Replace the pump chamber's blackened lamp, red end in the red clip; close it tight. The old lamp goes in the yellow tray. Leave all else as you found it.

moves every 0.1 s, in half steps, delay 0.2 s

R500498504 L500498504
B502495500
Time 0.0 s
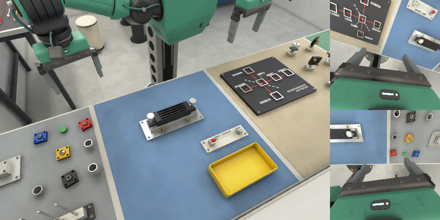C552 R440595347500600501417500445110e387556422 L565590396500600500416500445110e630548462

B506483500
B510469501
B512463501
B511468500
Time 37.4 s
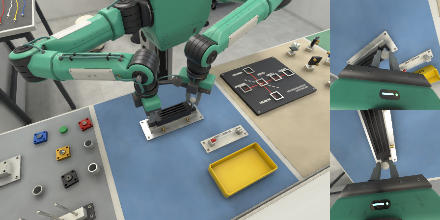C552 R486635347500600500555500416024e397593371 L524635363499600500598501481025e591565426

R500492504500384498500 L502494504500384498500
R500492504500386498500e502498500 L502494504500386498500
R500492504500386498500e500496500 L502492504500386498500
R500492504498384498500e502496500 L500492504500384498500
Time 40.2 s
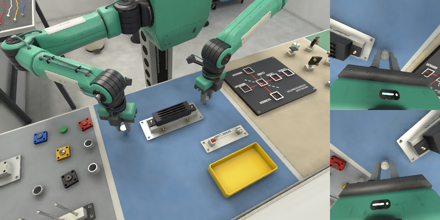C552 R462647342500600500599500488024e381596388 L539646375500600500578500563025e605560434

R500500502500500500511 L500500502500500502511
hold
hold
hold
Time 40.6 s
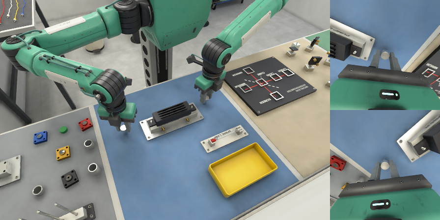C552 R462647342500600500599500488035e381596388 L539647375499600500578501563036e605560434

R502492504500500500505 L502494504500500500506
R502476502500502500500 L502478502
R502458502500508500500 L500460502500508500504
R500456502500528500500 L500444502500532500500
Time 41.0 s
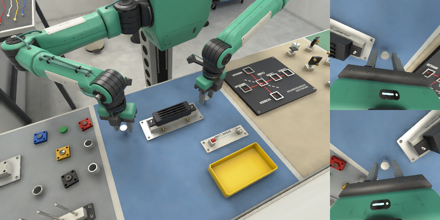C552 R462644342500600500599500486040e381596388 L539644375499600500578500562046e605559434

R500464502500548500500 L500440502500556500503
R500472502500560500500 L494444498500572500500
R500478502500562500500 L488456495500576500503
R500482502500562500500 L477468487500578500500
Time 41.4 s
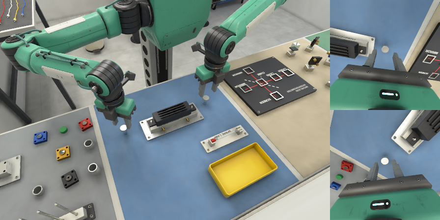C552 R462638342500600500591500459040e381596387 L539634375500600500595500532049e607557436

R500484504500560500500 L469480482500578500504
R500484504500560500500 L461492476500578500500
R500484502500558500500 L457498472500576500503
R502486502500548500500 L454502470500578500500
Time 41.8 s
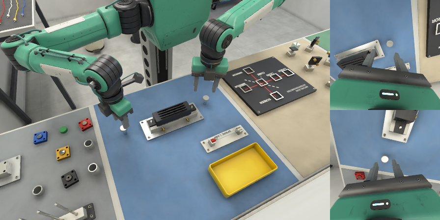C552 R462635342501600500564500423040e381596387 L533629371500600500597500477056e602561432

R502488502500536500500 L452502470500578502504
R500492504500520500500 L450502468500578502500
R500496504 L454502470498574500500
L461502476498564500500
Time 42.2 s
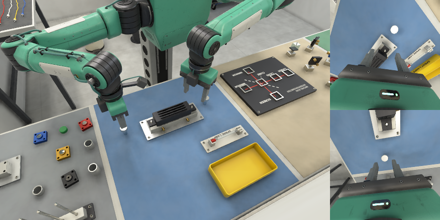C552 R462633342501600500541500409040e382595387 L523630364500600501570501428063e592568426

L471500483498546500500
L486500493500526500500
hold
hold
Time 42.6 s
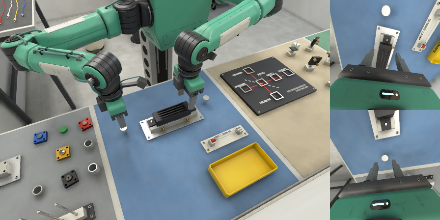C552 R462633342501600500541500409040e382595387 L516631360500600501541500409063e585571423

hold
L500498502 B499496500
B497485500
B495472500
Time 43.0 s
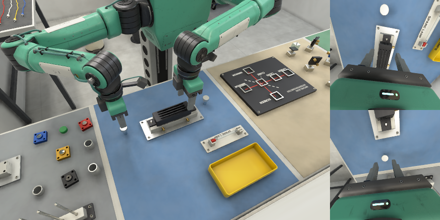C552 R462633342501600500541500409040e381595386 L516631359500600501540501408063e584571423

L492500500500500500500 B495467500
L494500500 B496473500
hold
hold
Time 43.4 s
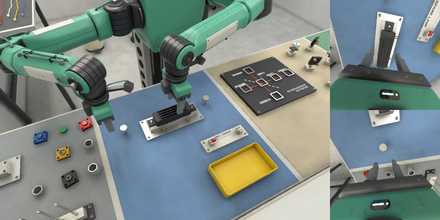C552 R450634336501600500541500409040e370595382 L504631354500600501540501408063e573572418

hold
hold
R492502498500502500500
hold
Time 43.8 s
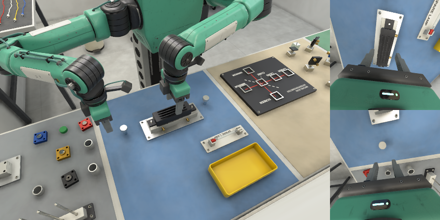C552 R452632337500600500542499409040e371595381 L506630355499600500541501409063e574571418

hold
hold
hold
hold
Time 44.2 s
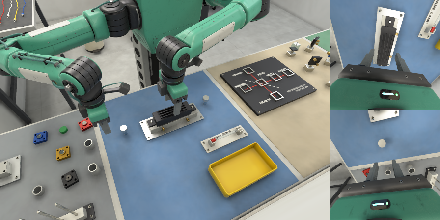C552 R451633337500600500541500409040e370595381 L505631354500600501540501409063e573571418

L500500502
L498514502
L498530504498500500495
L498544504
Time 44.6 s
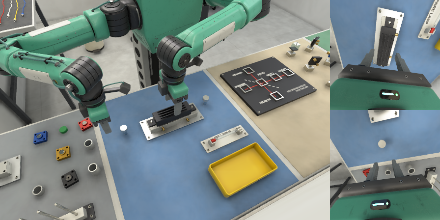C552 R451633337500600500541500409040e370595381 L505632354500600501541501409063e573572418

L500550504
L500542504
L500528504
L500512502
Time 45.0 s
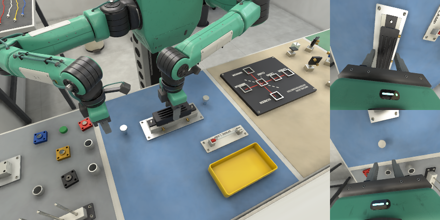C552 R451633337500600500541500409040e370595381 L505642354500600500540500409058e574577417

hold
hold
L500498504500500500480
hold
hold
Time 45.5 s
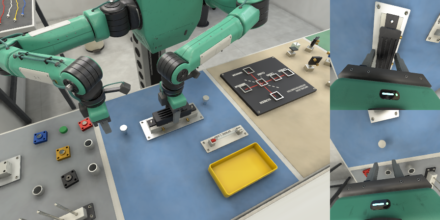C552 R451633337500600500541500409040e370595381 L505643354500600500540500409058e574578416

hold
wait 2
L500482502
R504498504 L500466502
R518496509 L500446502
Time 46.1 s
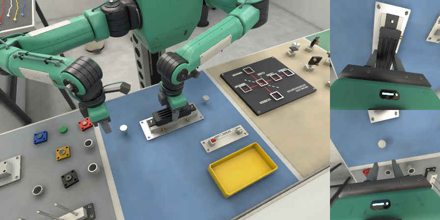C552 R451633337500600500541500409040e370595381 L505643354500600500540500409044e574577417

R539494518500500500497 L504436508
R563494525 L521432529
R582494530 L539440552
R594492533 L558462573
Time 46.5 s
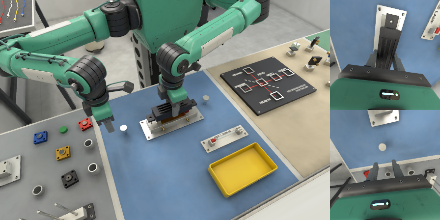C552 R456633339500600500541500409037e374596377 L505632355500600500540500409044e576571419

R598492535500500500496 L566484587
R596494537 L569496591
R594494537500500500497e579496442 L567498593
R596494537e583494444 L567498595
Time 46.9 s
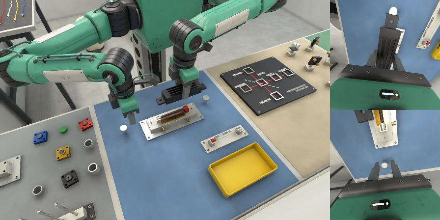C552 R478632346500600500541500409033e388596364 L519626372500600499540499409044e595566427

R594496535e588496452 L567498593
R588508534e582504458 L564500587
R576516528500498500497e572506466 L558498579
R555518521 L545498562
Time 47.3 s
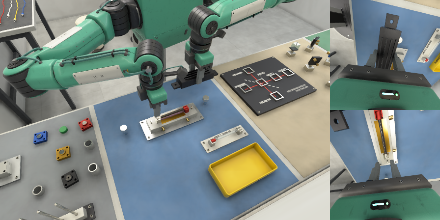C552 R495631352500600500541500409030e406596354 L531626389500600499540499409044e612563439

R535512514 L530498543
R514506507 L513498523e515496515
R504502504
hold
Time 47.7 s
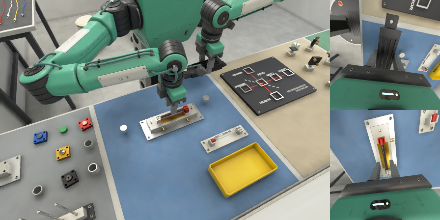C552 R505635356500600500541500409027e414597350 L539626400500600500540500409044e620563446

hold
hold
hold
R498514502500502500497
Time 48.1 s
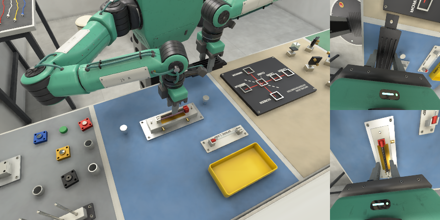C552 R505635356500600500541500409027e414597350 L539626400500600500540500409044e620563446

R498530502
R498536502
R500526502500500500497
R500514502
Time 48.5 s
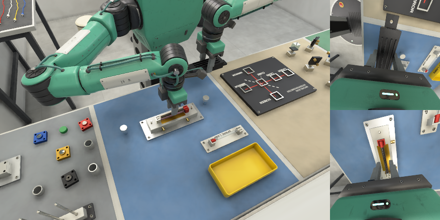C552 R505639356500600500541500409024e413599350 L539626400500600500540500409044e620563446

hold
hold
R500498502500500500486
hold
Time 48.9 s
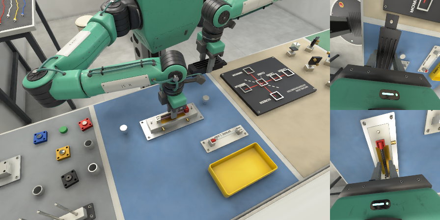C552 R505642356500600500541500409021e413600351 L539626400500600500540500409044e620563446

hold
hold
R502482504
R504464502
R515448489
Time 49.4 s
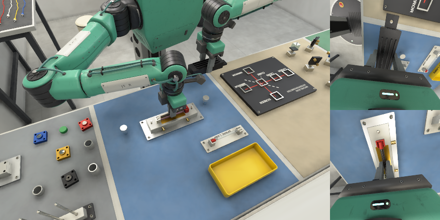C552 R505642356500600500541501409008e413599350 L539626400500600500540500409044e620563446

R531446474
R556464453500498500500
R575486436e575490480 L502498502e500500500
R585500428e583492480 Le500502500
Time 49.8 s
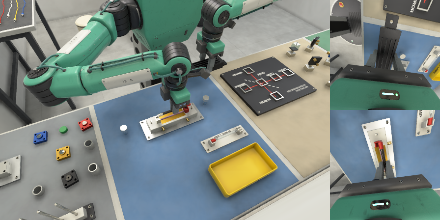C552 R510632352500600500541500409008e420596348 L539626400500600500540500409044e620563446

R585500428
R585500428
R584500426
R584502426496498498500
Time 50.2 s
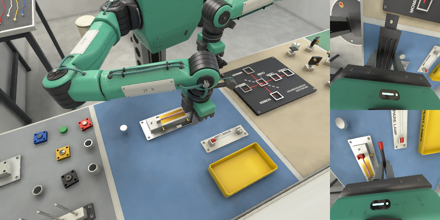C552 R527632336500600501541501409008e438595344 L539626400500600500540500409044e619563446

R584502428e600492501
R584500428e604486507
R582502428498500500500
R573518436
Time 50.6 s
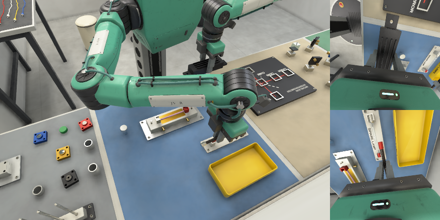C552 R545633321500600501542501409008e458593344 L539626400500600500540500409044e619563446

R560540449
R535546470
R511538489
R498522498
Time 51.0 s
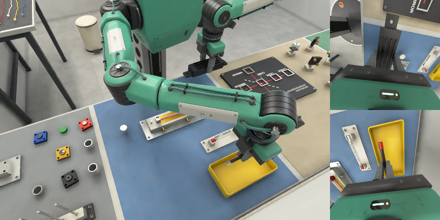C552 R559638308500600501542501409008e475595348 L539626400500600500540500409044e619562446

hold
hold
R500498504
R500502504
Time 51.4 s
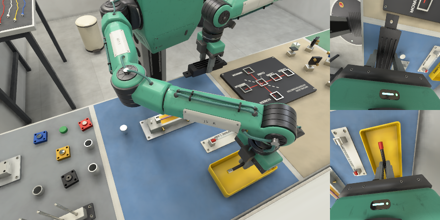C552 R559642307500600500542500409008e475596348 L539626400500600500540500409044e619562446

R502516500498498500500
R502532498
R502540500
R500538502
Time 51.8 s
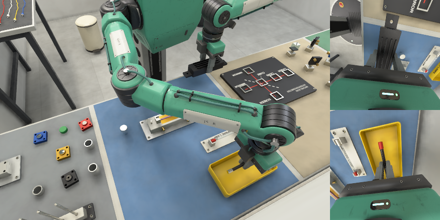C552 R560645307500600500543500410008e476598348 L539626400500600500540500409044e619562446

R500526502
R500514502e504504504
R500506504
R498500504500500500508
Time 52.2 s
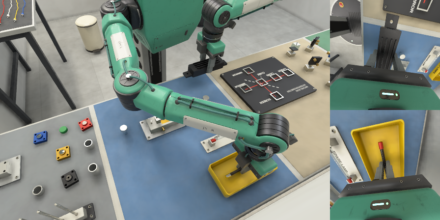C552 R560652306500600500543500410008e476601348 L539626400500600500540500409044e619562446

hold
hold
hold
R500476502500500500504
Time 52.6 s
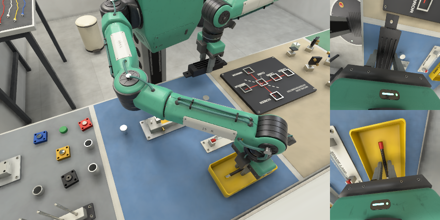C552 R560653307500600500543500410016e475601348 L539626400500600500540500409044e620562446

R498452506500500500507
R497430520
R492426538
R483448567500502500500e464482492 Le502504502
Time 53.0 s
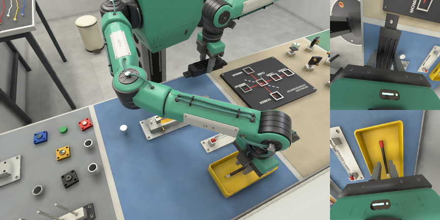C552 R560645308500600500543500410023e475598347 L539626400500600500540500409044e619562446

R477478593502502500504e453498488
R473496601502502500500e451510488
R477502597e462508492
R482510575500502500500e476510495
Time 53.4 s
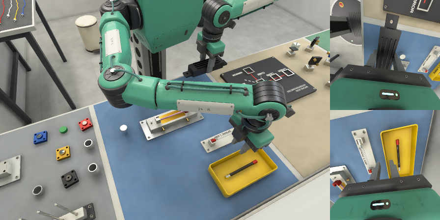C552 R555638325500600500542499409027e465596345 L539626400500600500540500409044e619562446

R489516551
R495514524502502502500
hold
hold
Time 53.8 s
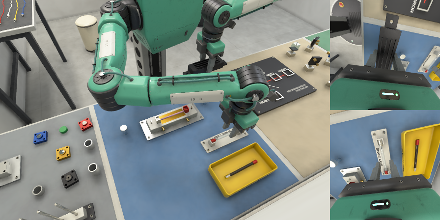C552 R553641335500600500541500409027e460598345 L539626400500600500540500409044e619563446

hold
R498516504500500500497
R500532506500498500495
R500538504
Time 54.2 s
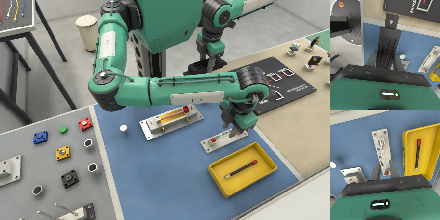C552 R553642336500600500541500409024e460598345 L539626400500600500540500409044e619563446

R500530502
R498514502
hold
hold
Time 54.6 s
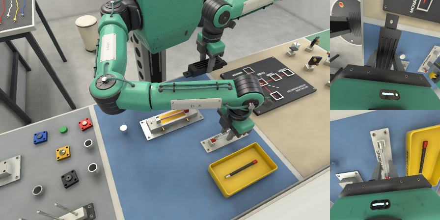C552 R553648336500600500542500409022e460602345 L539626400500600500540500409044e619563446

R500498502500500500486
hold
hold
hold
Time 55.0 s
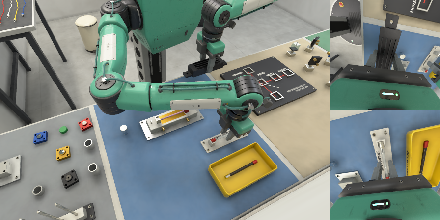C552 R552648336500600500542500409008e460602345 L539626400500600500540500409044e619563446

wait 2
R500484504500506500500
R500466504500516500500
R498446504500546500500
R494436504498578500500e502468498
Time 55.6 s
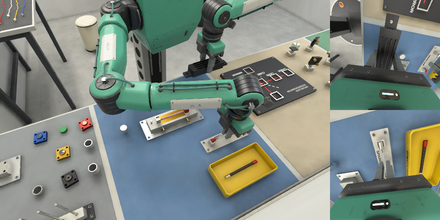C552 R553645336500600500537500407008e460600345 L539626400500600500540500409044e619563446

R482442509498596500500
R467458516500602500500
R449478523502604500500
R437490527500604500500e442502497
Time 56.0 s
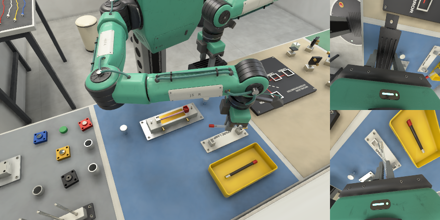C552 R549634338500600500474500403008e457595344 L539626400500600500540500409044e619562446

R429496532500606500500e434502497
R430496534500604500500e434502501
R430498534502604500500e434504503
R430498534502604500500e434502505
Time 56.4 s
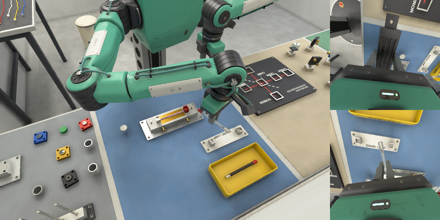C552 R535633343500600499415500447008e443596344 L539626400500600500540500409044e619562446

R429496532502604502500
R429496532502604502500
R431498531500604502500
R432500533500604500500
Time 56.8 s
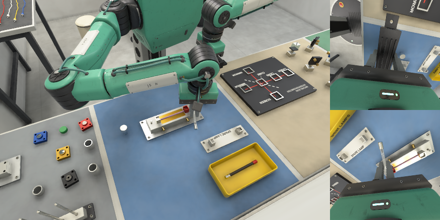C552 R520633349500600500402500519008e428596346 L539626400500600500540500409044e619562446

R435504531500604500500e437498517
R445512527502598500500e445498517
R469522516502576502500
R488528507500548502500
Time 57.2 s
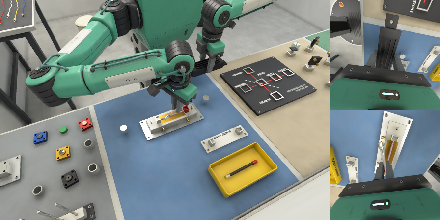C552 R507635355501600500440500580008e415596350 L539626400500600500540500409044e620562446

R500518502500522500500
hold
R500498504
hold
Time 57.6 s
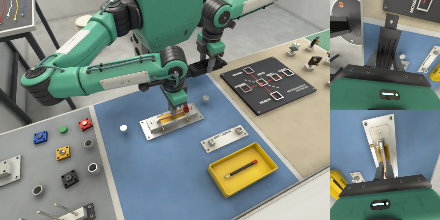C552 R505639356500600500459500591008e413598350 L539626400500600500540500409044e620562446

hold
R500504502500502502500
R500510504
R500510504
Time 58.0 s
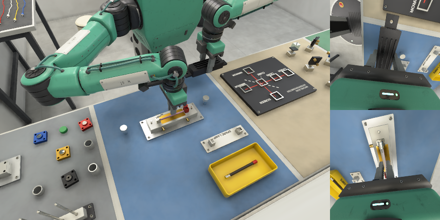C552 R505639356500600501459500591008e413598350 L539626400500600500540500409044e619562446

R500508502
R500508502
R500508502
hold
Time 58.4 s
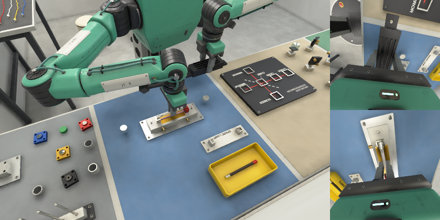C552 R505642356500600501459499591008e413599350 L539626400500600500540500409044e619562446

hold
R500500504
hold
R500500504500500500508
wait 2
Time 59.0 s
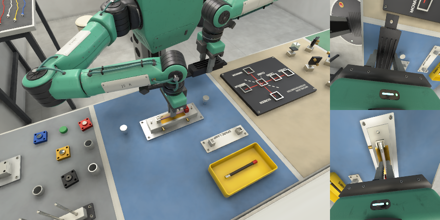C552 R505642356500600500459499591008e413599350 L539626400500600500540500409044e619562446

hold
R502494502498500500505
R502474502498494500500
R498454502500484498503
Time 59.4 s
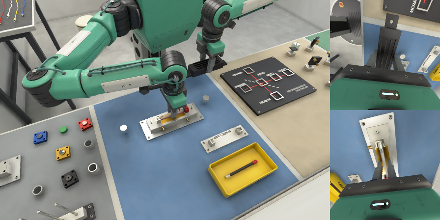C552 R505643356500600501459499591021e413599350 L539626400500600500540500409044e619562446

R480448497500454498500
R457452490500426500504 L498498500
R433470481500410500500 L487498487
R415488474500408500504e422498536 L474500469
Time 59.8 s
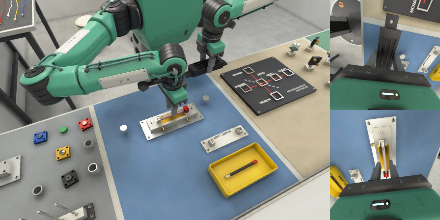C552 R503634355500600500440500580028e409596352 L539626400500600500540500409044e619562446

R404498471500406500500e414500546 L457502448
R404498471500406500504e416500550 L447502433
R405498473498406500500e423500554 L440502423
R407500473498404500504 L438502419
